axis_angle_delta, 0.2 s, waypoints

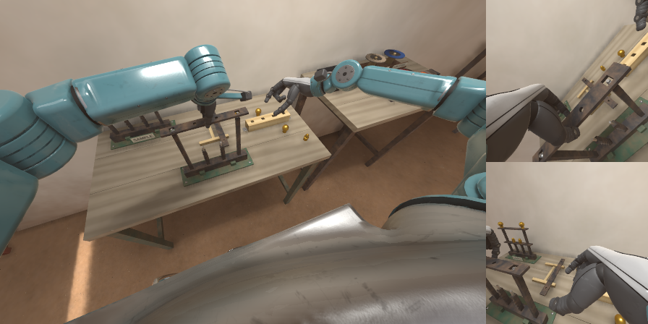R 528 -283 268, 0 70 -71, 100 0 0, 37, tips 15 11 124, 15 82 125, 6 44 74. L 527 -52 279, 1 16 -99, -100 0 -1, 13, tips 15 -27 124, 15 -66 125, 6 -45 63. Base. Head -21 57. Camera 126 -25 633, 51 -19 -84, -35 -94 0

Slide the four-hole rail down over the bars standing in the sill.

right position: 0.0 0.0 0.0; thumb: 0.0 0.1 0.0; index: 0.0 0.0 0.0; middle: 0.0 0.0 -0.1
left position: 0.0 0.0 -0.4; rotation: 0.94 -0.35 0.00 0.5; gripper: 0.0; thumb: 0.2 -2.2 -0.7; index: 0.3 2.2 -0.8; middle: 0.0 0.0 0.0
base: 0.0 0.0 0.0
head: 0.1 0.0
